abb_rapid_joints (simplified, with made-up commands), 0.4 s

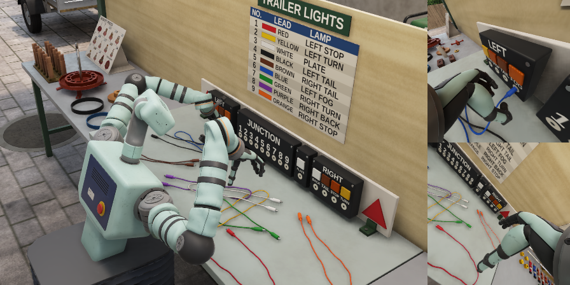R joints -67 92 146 113 164 -131 79, 308 -385 1142, 0 0 -100, 100 0 0, 81, tips 13 -10 103, 18 89 104, 3 90 105. L joints 133 73 -117 94 -130 78 -57, 693 320 901, 50 -24 -83, -21 -97 15, 22, tips 13 -16 90, 14 -64 92, 5 -37 64. Torso joints 97. Base. Camera -392 -1303 1918, 47 73 -50, 84 -54 0
T_ROB_R: MoveAbsJ [-66.9,91.7,146.2,113.3,164.2,-130.8,79.1], v10, fine, tool0;
T_ROB_R: g_MoveTo 80.6;
T_ROB_R: Set_thumb [12.6,-10.3,103.3];
T_ROB_R: Set_index [17.8,89.0,104.3];
T_ROB_R: Set_middle [3.4,89.6,105.3];
T_ROB_L: MoveAbsJ [132.6,72.7,-116.8,94.5,-130.5,78.4,-56.7], v10, fine, tool0;
T_ROB_L: g_MoveTo 22.3;
T_ROB_L: Set_thumb [13.3,-15.5,90.3];
T_ROB_L: Set_index [13.5,-64.1,91.7];
T_ROB_L: Set_middle [4.8,-36.8,63.8];
Set_torso [96.7];
Set_base [0.0,0.0,0.0];

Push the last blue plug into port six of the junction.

T_ROB_R: MoveAbsJ [-67.0,91.8,146.3,113.3,164.1,-130.8,79.2], v10, fine, tool0;
T_ROB_L: MoveAbsJ [134.8,78.6,-115.6,105.9,-131.7,71.9,-64.5], v150, fine, tool0;
T_ROB_L: Set_thumb [13.2,-15.6,90.3];
T_ROB_L: Set_index [13.6,-64.0,91.8];
T_ROB_L: Set_middle [4.8,-36.4,63.1];
